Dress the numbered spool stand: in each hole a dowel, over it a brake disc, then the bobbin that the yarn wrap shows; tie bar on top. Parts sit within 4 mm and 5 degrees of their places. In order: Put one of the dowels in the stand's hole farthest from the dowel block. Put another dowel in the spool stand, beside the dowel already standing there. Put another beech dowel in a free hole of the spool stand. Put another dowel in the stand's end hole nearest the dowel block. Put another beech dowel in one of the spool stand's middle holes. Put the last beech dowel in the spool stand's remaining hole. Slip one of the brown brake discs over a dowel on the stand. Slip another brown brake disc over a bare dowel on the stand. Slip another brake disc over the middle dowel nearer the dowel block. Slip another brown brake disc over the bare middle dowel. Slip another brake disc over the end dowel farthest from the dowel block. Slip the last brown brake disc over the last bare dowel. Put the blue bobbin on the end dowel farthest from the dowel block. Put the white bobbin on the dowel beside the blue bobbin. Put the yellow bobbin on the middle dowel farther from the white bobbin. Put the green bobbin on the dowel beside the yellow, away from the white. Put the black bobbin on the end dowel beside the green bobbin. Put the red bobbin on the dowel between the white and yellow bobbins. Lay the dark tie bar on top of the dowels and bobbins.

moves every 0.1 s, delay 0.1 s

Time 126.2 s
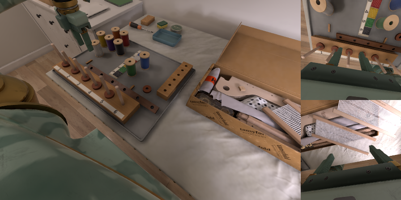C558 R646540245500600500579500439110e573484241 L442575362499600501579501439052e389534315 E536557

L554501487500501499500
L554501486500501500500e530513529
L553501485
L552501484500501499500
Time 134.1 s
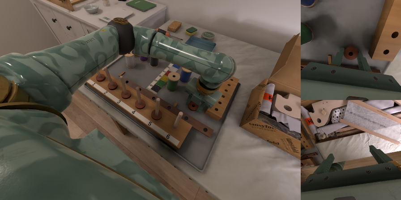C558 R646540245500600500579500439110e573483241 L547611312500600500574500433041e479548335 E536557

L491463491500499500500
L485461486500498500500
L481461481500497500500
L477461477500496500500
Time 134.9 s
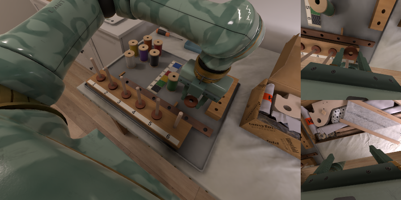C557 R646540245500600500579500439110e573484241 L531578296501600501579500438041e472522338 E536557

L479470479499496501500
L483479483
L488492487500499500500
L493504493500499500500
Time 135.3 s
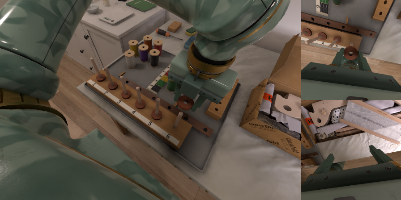C557 R646540245500600500579500439110e573484241 L524570289500600500581500441041e469513336 E536557

L497509497
L499508499
L500505499
hold
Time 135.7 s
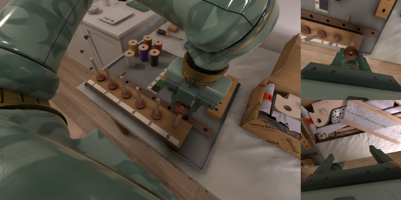C558 R646540245500600500579500439110e573484241 L523573288500600500581500442041e469515337 E536557

hold
hold
hold
L499500500
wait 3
L500501497
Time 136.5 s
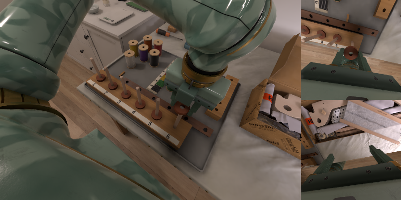C558 R646540245500600500579500439110e573484241 L523573288500600500581500442041e469515337 E536557

L501503496
L501506496
L501508497
L500509498
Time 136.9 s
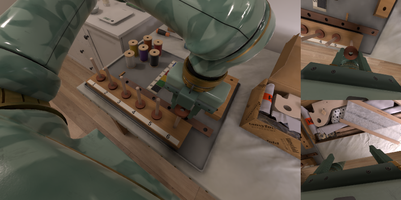C558 R646540245500600500579500439110e573484241 L523576287500600500581500442041e471516336 E536557

L499508499
L499507499
L500505499
L500503499
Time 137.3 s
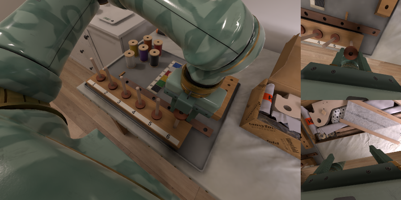C558 R646540245500600500579500439110e573484241 L523579287500600500581500442041e472519337 E536557

hold
hold
hold
L500502500
L499506500499500501500
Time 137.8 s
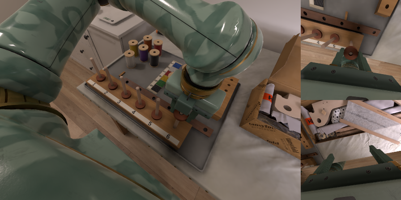C558 R646540245500600500579500439110e573484241 L523580287500600500581500442041e472519337 E536557

L499512499495500503500e500518504
L499516499492500506500
L499519499489500508500
L499519499487500509500
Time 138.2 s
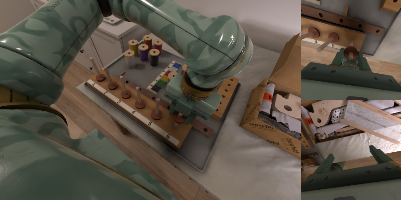C558 R646540245500600500579500439110e573483241 L523586286492599489581500442041e472527338 E536557

L499519498486499509500
L499520499486500509500
L499522499489500508500
L499523499492500506500
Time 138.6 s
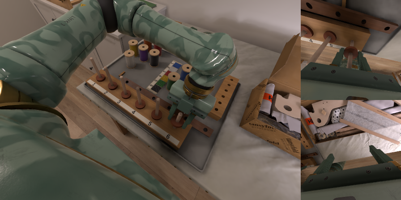C558 R646540245500600500579500439110e573484241 L523595286479593470581500442041e473538339 E536557

L500522499496500503500
L500520499
L499515499
L499508499500500499511
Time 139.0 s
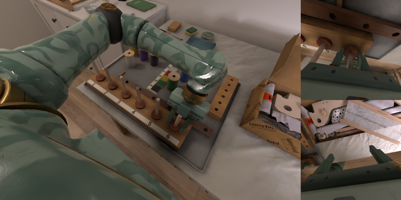C558 R646540245500600500579500439110e573484241 L523604286476591467581500442041e473544338 E536557

L499503499
L499501499500500500500
L500500499
L500499499
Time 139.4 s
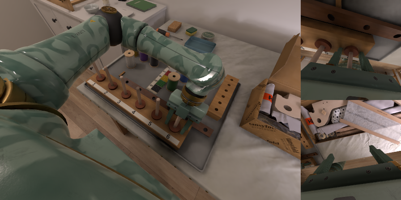C558 R646540245500600500579500439110e573484241 L523605286476591467581500442051e473545338 E536557

L500494500
L500487500e500494500
L500476500e499486501
L500467502e499478501
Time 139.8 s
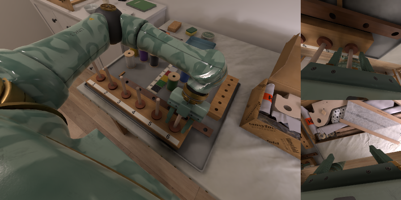C558 R646540245500600500579500439110e573484241 L523600286476591467581500442052e473542339 E536557

L503467509502500499500
L506473519503501498512
L509483532504502497500
L513492543506502496500
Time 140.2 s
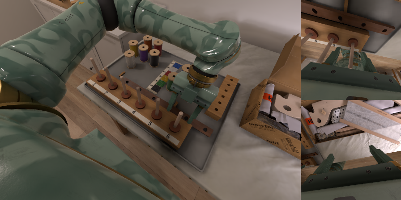C557 R646541245500600500579500439110e573484241 L526588295479593471580500441064e471533339 E536557

L516496549508503495500
L516499551508503495500e497503501
L516500553508503494500
L516500553508503494500
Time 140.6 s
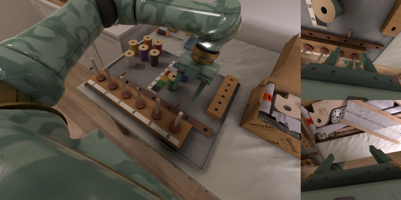C558 R646541245500600500579500439110e573484241 L533587317485597482578500437064e470533340 E536557

L517499553508503494500
L517499552508503494500
L516501551508503493500
L515502547508503494500
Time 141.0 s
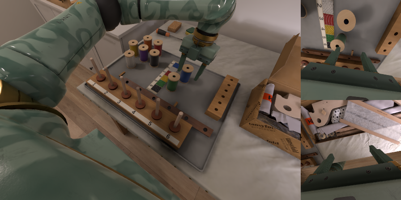C558 R646541245500600500579500439110e573484241 L540587340494600492575500434064e471535339 E536557

L513504538507502495500
L509507527505501496500
L506508516503501497500
L503507506
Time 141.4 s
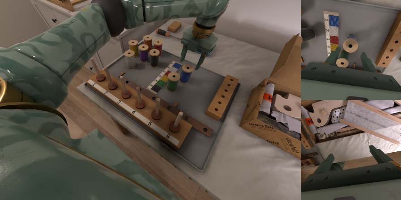C558 R646540245500600500579500439110e573484241 L545590352499600499574500433064e474539338 E536557

L501503501
L500500500
hold
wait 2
L500503500
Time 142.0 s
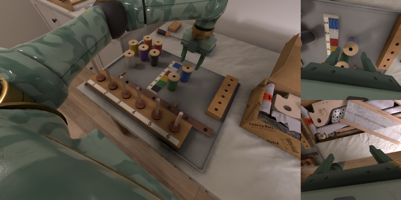C558 R646541245500600500579500439110e573484241 L545591353500600500574500432064e474539338 E536557

L500507500
L500514500
L500520500
L500522500
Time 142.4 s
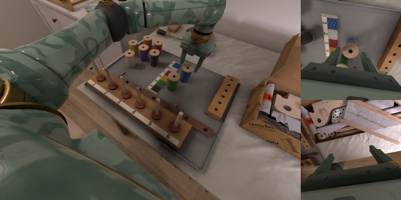C558 R646541245500600500579500439110e573484241 L545597353500600500574500432064e474543338 E536557

L499520500
L499514500
L499509500
hold
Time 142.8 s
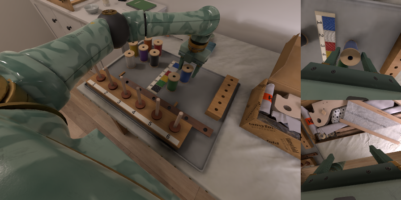C558 R646540245500600500579500439110e573484241 L545603353500600500574500432064e474547338 E536557

hold
L500499499500500500460
L500499499500500500460
L500500499500500500460
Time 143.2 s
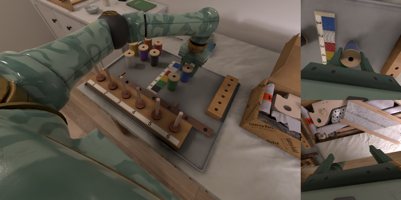C558 R646540245500600500579500439110e573484241 L545604353500600500574500432050e475547338 E536557

L499500500500500500490
L499499500500500500490
L499494500500500500490
L499487500
L493478501
L485473502
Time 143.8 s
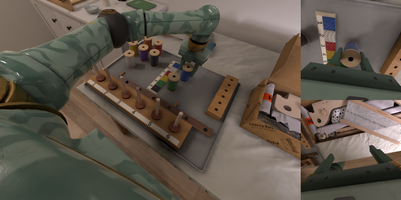C558 R646541245500600500579500439110e573484241 L544600353500600500574500432050e473544338 E536557

L473474505
L463477507
L455480509
L451482509
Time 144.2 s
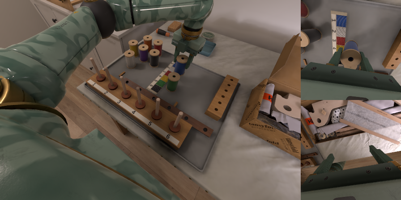C558 R646541245500600500579500439110e573484241 L532590356500600500574500432050e458538342 E536557

L450482509
L450482508e455495499
L451482506
L451483504
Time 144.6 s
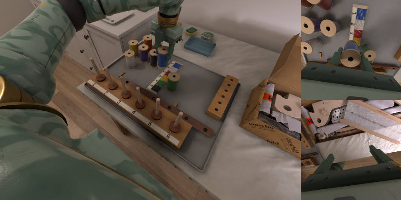C558 R646540245500600500579500439110e573484241 L511582360501600500574500432050e438536342 E536557

L451482502
L451482499
L450482496
L451482494
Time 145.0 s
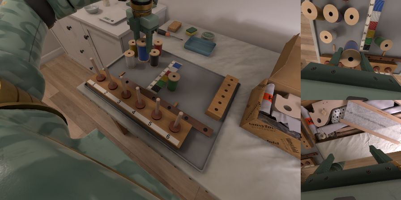C558 R646540245500600500579500439110e573484241 L489574361501600501574500432050e420533337 E536557

L451482492
L451483490
L451482489
L453483490
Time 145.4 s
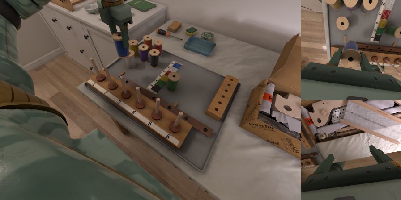C558 R646540245500600500579500439110e573484241 L468567358501600501574500432050e402532328 E536557

L460488491
L468493493
L478496495
L487498497
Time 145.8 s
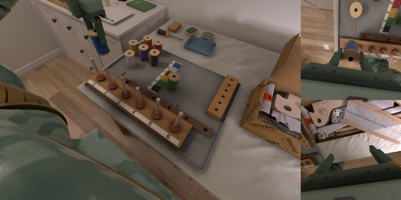C558 R646540245500600500579500439110e573484241 L452563355500600501574500432050e393533320 E536557

hold
hold
hold
hold
hold
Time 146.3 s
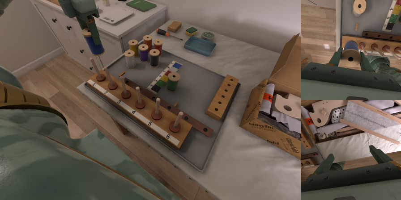C558 R646540245500600500579500439110e573484241 L450562354500600500574500432050e392534319 E536557

L494501496
L489502492
L485502489
L484503488499500500500
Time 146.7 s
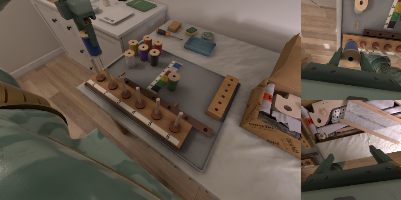C558 R646540245500600500579500439110e573484241 L446563352500600501573500432050e389535316 E536557

L489506491
L495509496
L498509499
L499507499
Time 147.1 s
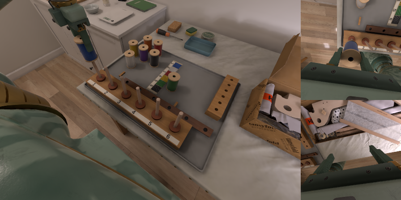C558 R646540245500600500579500439110e573484241 L443567350500600500574500432050e386536312 E536557

hold
L500501499
hold
hold
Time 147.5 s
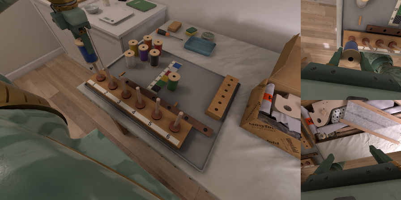C558 R646540245500600500579500439110e573484241 L443568349500600500574500432050e386536312 E536557

L500504499
L500510499
L499520499
L500527498
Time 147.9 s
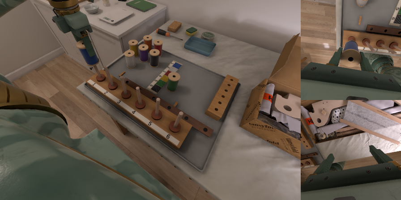C558 R646540245500600500579500439110e573484241 L443573349500600500574500432050e385537311 E536557

L500530497
L500531497
L500529498
L500525498
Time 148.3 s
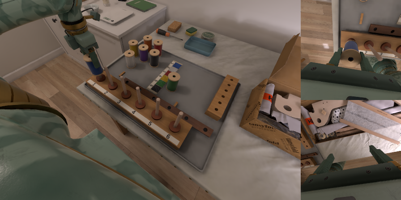C558 R646540245500600500579500439110e573484241 L443587349500600500574500432050e384538309 E536557

L500518498e499504499
L500510499500500499511e498504499
L500504499e499502500
Le499500500
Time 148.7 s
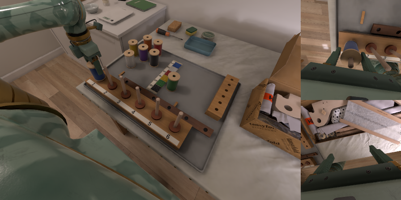C558 R645540245500600500579500439110e573483240 L443592348500600500574500432061e383539307 E536557

hold
L500499500
L500494500
L500486500
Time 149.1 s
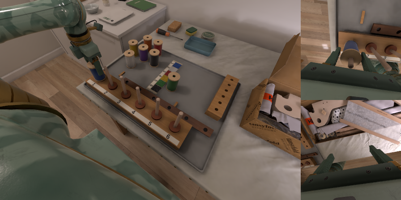C558 R646540245500600500579500439110e573483240 L443591348500600500574500432061e383539308 E536557

L500474501
L502467503
L508471508500500501500
L515480515500500501503
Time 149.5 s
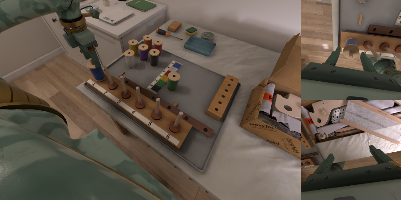C557 R646540245500600500579500439110e573483241 L445579350500600500573500432061e385537311 E536557

L525494525
L532506533
L536512537e534493534
L537513537e538492532
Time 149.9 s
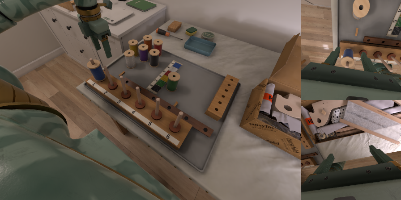C558 R646540245500600500579500439110e573483241 L458580363500600499574500432064e398535324 E536557

L536513537
L534515534
L528516528
L520515520
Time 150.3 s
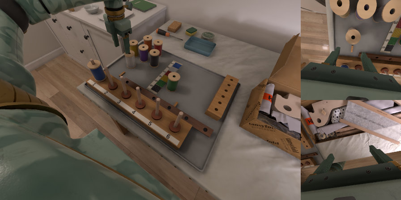C558 R646541245500600500579500439110e573484241 L472587377500600499574500432064e414534335 E536557

L511512512
L504508505
hold
hold
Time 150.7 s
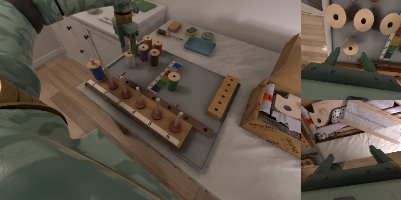C558 R646540245500600500579500439110e573484241 L476591381500600500574500432064e418536337 E536557

hold
L500500500
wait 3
L500503500
L500507501
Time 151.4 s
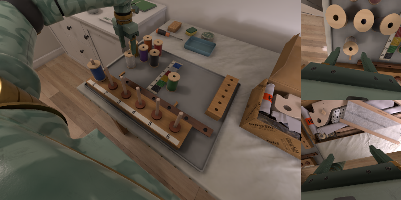C558 R646540245500600500579500439110e573484241 L476591381500600500574500432064e418536337 E536557

L500514501500499500500
L500520501
L500522501
L500519500
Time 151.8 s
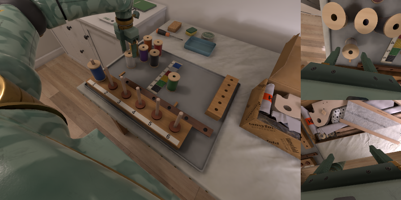C558 R646540245500600500579500439110e573484241 L476598381500600500574500433064e419539337 E536557

L500514499
L499508499
L499503500
hold
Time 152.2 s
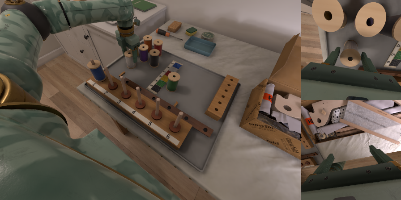C558 R646540245500600500579500439110e573484241 L476604381500600500574500433064e419541337 E536557

hold
L500500499500500500460
L500500499500500500460
L500499499500500500460
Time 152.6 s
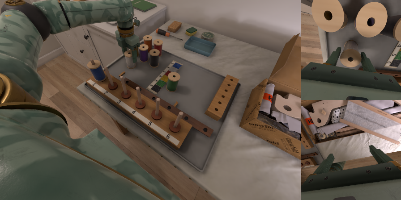C558 R646540245500600500579500439110e573484241 L476604382500600500574500433049e419541337 E536557

L500499500500500500490
L500499500500500500490
L500494499500500500490
L499488499
L498478496
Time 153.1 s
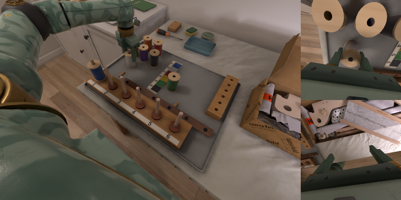C558 R646540245500600500579500439110e573484241 L476602381500600500574500433049e419540337 E536557

L498470490
L495466481
L492466473
L491467468
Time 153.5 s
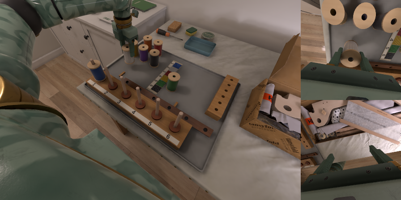C558 R646540245500600500579500439110e573484241 L474590376500600501574500433049e413535334 E536557

L490467464
L490467462
L490467463
L490468463
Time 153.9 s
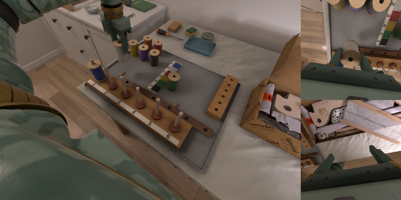C558 R646540245500600500579500439110e573484241 L470575360500600501574500433049e404532329 E536557

L491471465
L492477470
L493484476
L496490484500500500500
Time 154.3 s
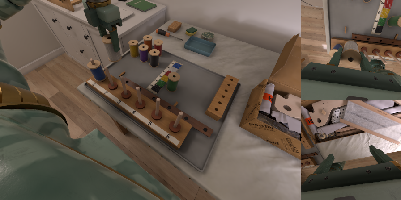C557 R646540245500600500579500439110e573484241 L466564347500600500574500433049e400530325 E536557

L498495491
L499498496
hold
hold
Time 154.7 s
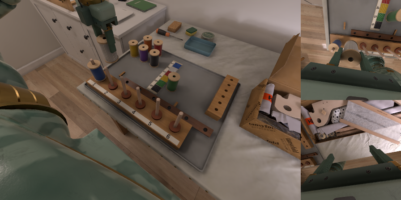C558 R646540245500600500579500439110e573484241 L465563343500600500574500433049e399530325 E536557

hold
hold
L496500494
L491501488
L488502484
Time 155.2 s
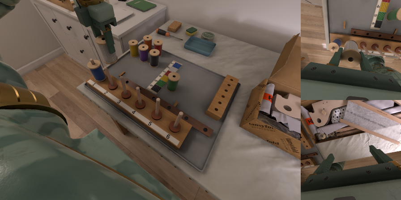C558 R646540245500600500579500439110e573484241 L463563341500600500574500433049e397531323 E536557

L488504484
L491507488
L495509493
L498509497
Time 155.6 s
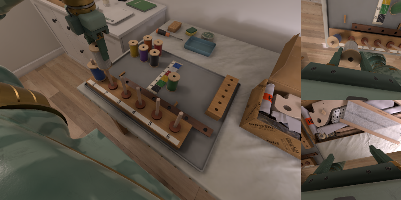C558 R646540245500600500579500439110e573484241 L460566336500600500574500433049e393533319 E536557

L500507499
L500504500
hold
hold
